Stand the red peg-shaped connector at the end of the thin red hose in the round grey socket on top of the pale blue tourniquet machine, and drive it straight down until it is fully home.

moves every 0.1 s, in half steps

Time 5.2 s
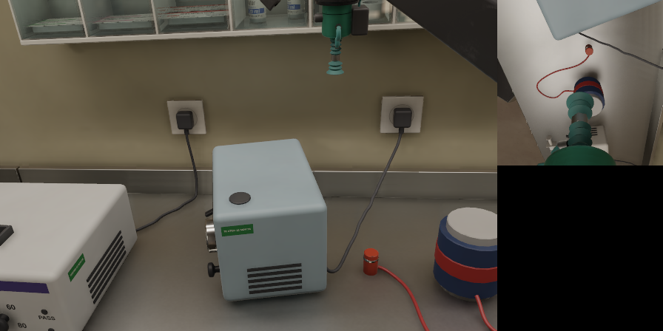C527 R526549413499600501505499600040e535508390

hold
R502506499500502500500
R504516500
R512536501505508502500
R517554503512514505500
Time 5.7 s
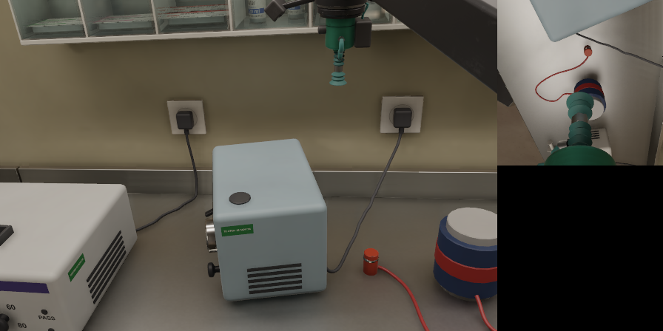C527 R528555413498600503510497599040e537512389

R520564504518518509500
R520566504523520511500
R520564504526522512500
R519558502526522512500
R517560503525524514500
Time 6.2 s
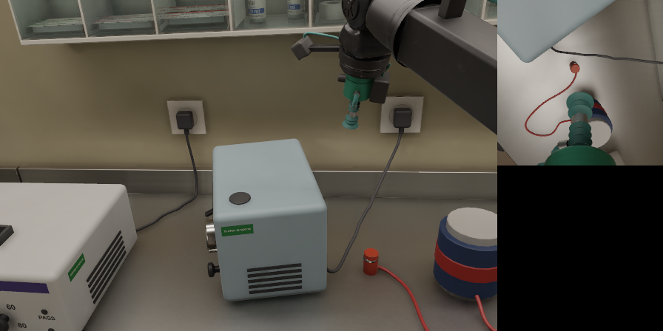C527 R533572414491596526530478593040e545529379

R515558504523524515500
R517564503519526515500
R519568502514526515500
R519572502504528513500
R517572503492530511500
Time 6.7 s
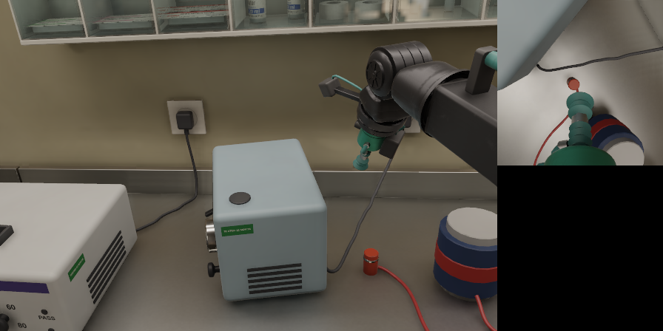C527 R537590415487591540556474579040e551548372

R518570505482528504500
R515562504475524499500
R513556503471520496500
R512552501469518495500
R512552501469518495500
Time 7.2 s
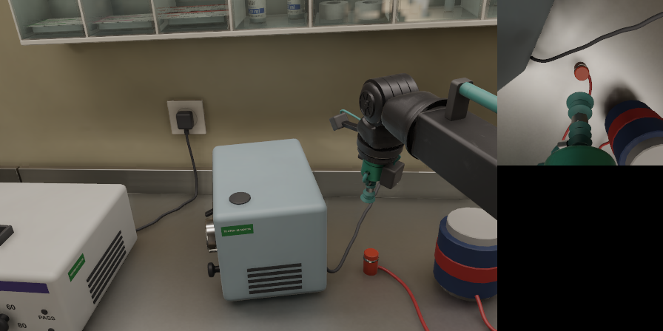C527 R541607415494598518571491570040e552560381

R512554501471518494500
R512554501474516493500
R510554502479514495500
R508544503487510497500
R507530501495506498500
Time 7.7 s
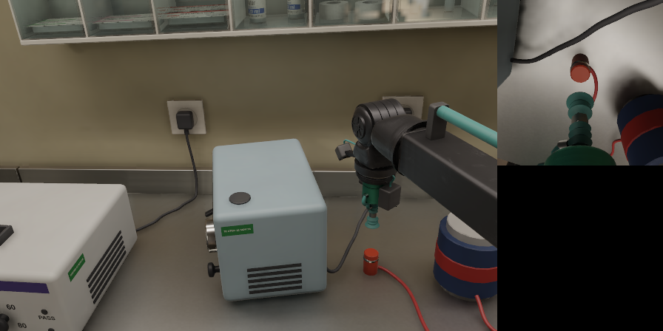C527 R544620416499600500579500561040e551572392

R504516500
hold
hold
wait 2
R499514498501500502460
R499530498499500503500
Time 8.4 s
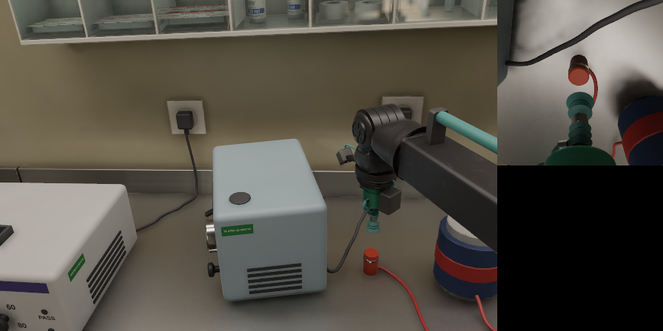C527 R544623416499600500580500560040e551574392

R499540498500500504500
R499544498500502504500
R499534498
R500524500
R500516500
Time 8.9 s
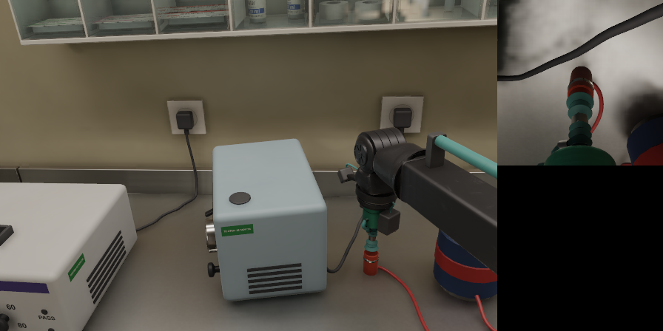C527 R544632416497600500580502560000e552583392

R500512500
R500510500
R500508500
hold
hold
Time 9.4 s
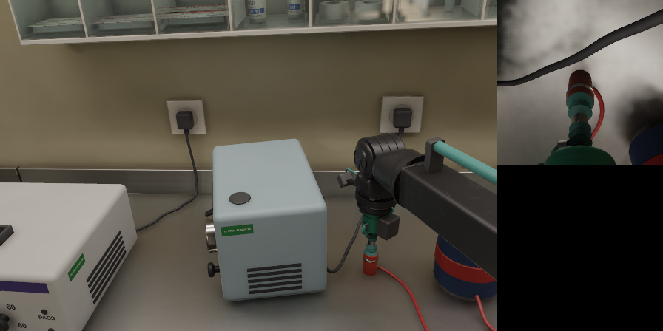C527 R544634416497600500580502560000e552585392

R500494500
R500478500
R500450500
R500428500
R500408500500498500500
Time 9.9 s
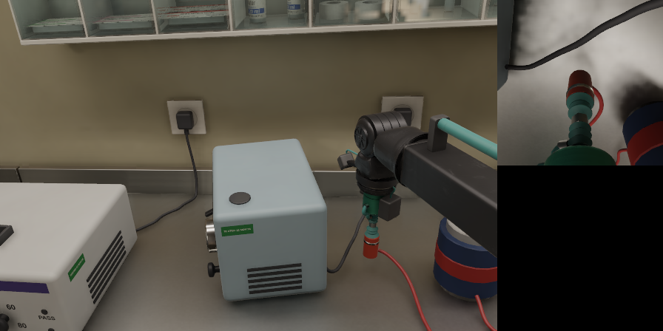C527 R544622416497600500580502560000e552576392

R500400500500496500500
R500392500500496500500
R496396500500494500500
R484398499499494498500
R471398496499492498500
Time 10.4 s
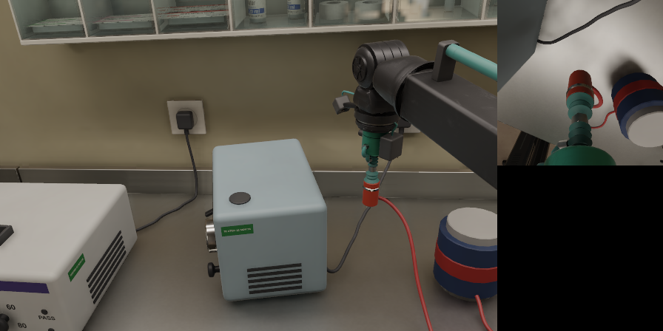C527 R541594416498600500577502564000e551551392

R450408493501492497500
R431426492501492497500
R415450491499492498500
R403468490500494500500
R396486489500494500500
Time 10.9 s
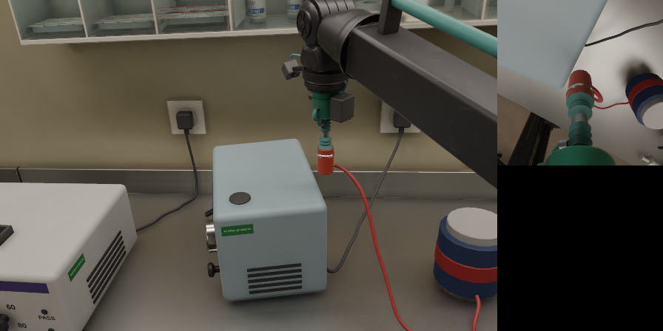C527 R520578413499600500572501569000e532535391

R394498488500492500500
R394504488500492500500
R399506490500494500500
R411506491500496500500
R427506492500496500500
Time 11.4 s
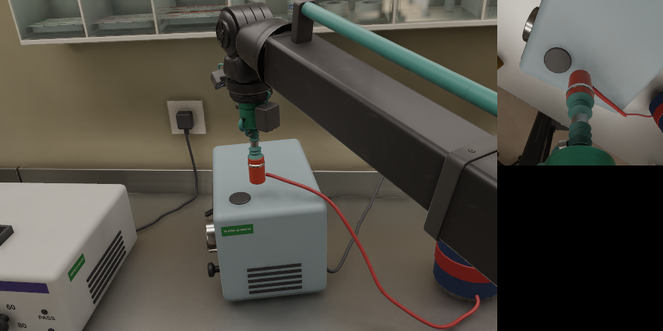C527 R493580411500600500568500573000e507536389

R450504493
R471500496
R487500497500500500500
R496500500
hold
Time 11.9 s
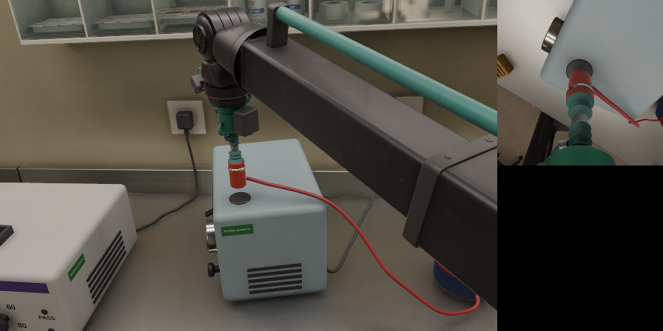C527 R487580410500600500568500574000e500536389

R500498500
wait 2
R501506497
R501514497500498500500
R501518497
R501518497
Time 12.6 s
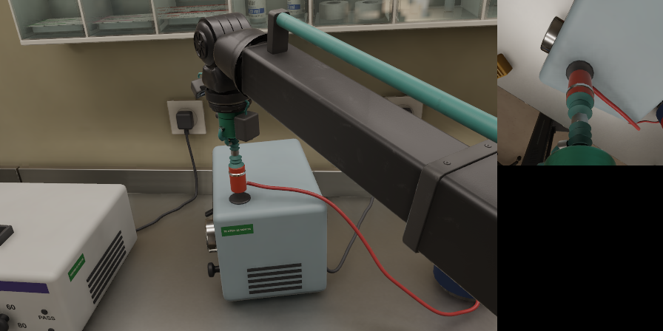C527 R487583410500600500567500574000e500539388

R499516498
R500514500
R500516500
R500520500
R500528500
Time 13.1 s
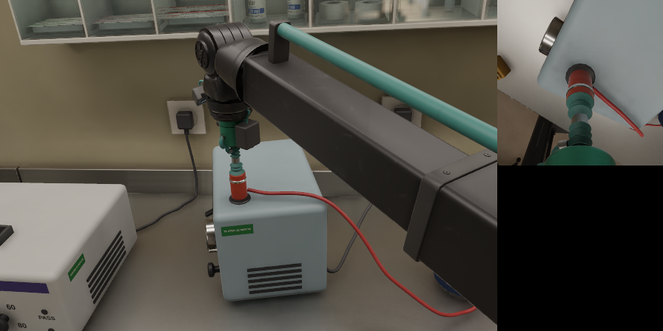C527 R487585409500600501567500574000e500541388

R501536502
R501540502
R501542502
R501544502
R499548503
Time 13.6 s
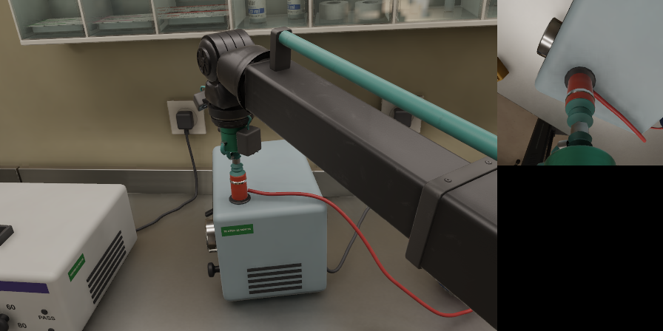C527 R488588409499600501567500574000e500544388

hold
hold
R499536503
R499526503
R498516501
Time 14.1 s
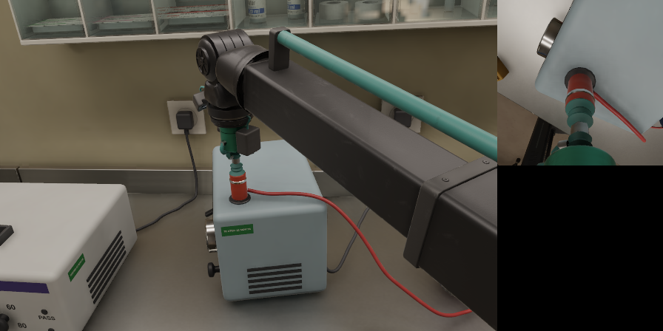C527 R487588409500600500567500574000e500544388

R500506500
R500500500
R500496500
R500494500
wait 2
R500498500500500500530
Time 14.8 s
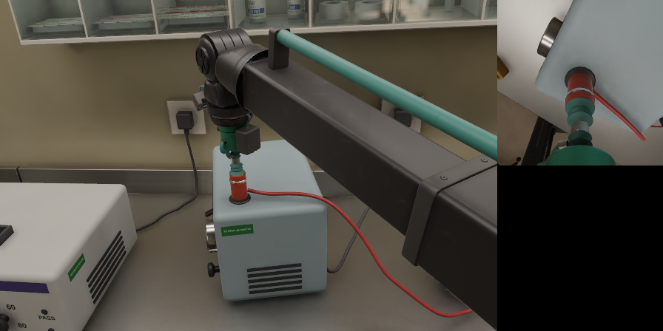C527 R487587409500600500567500574000e500543388

hold
hold
R500498500
R500490500
R500480500502500499500
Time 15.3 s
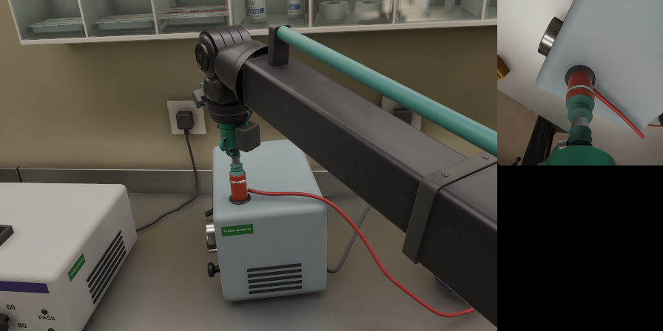C527 R487586409500600500567500574040e500541388

R501462497509500505500
R505448493519500511500
R509448487525500514500
R511460481525500514500
R512468479526500516500
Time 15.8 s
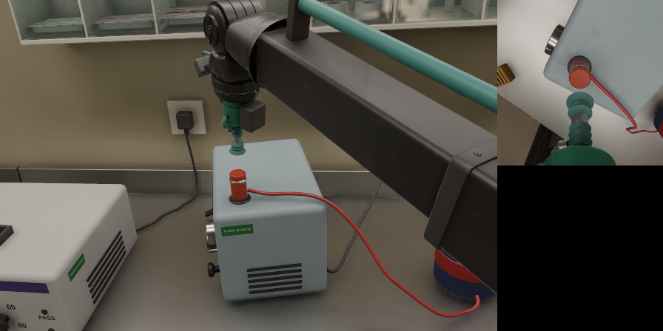C527 R489574407491598517567494574040e505532378

R516472474526500516500
R521478465525500514500
R523482462522500514500
R519488466516500510500
R515492472509500505500
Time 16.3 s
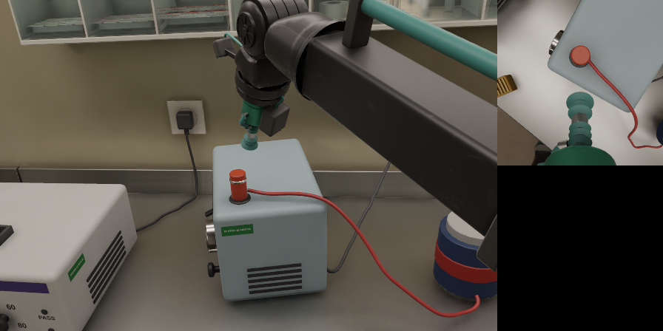C527 R494569398479591536569487572040e516531360

R508496485
hold
hold
hold
hold
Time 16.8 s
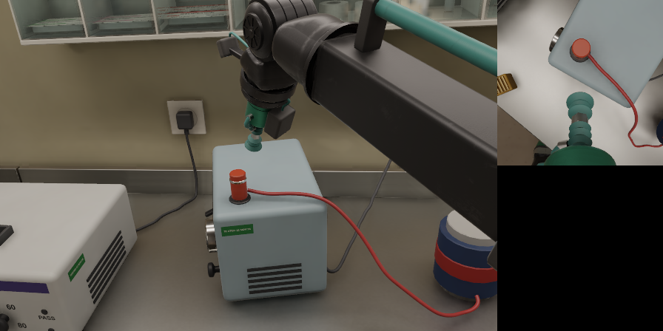C527 R495568396479590538569486571040e517531357

hold
hold
hold
hold
hold
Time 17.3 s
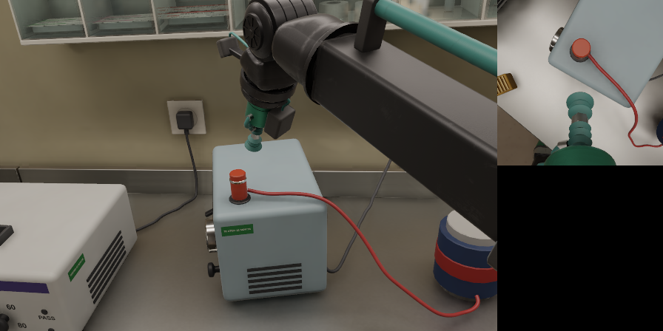C527 R495568396479590538569486571040e517531357

done
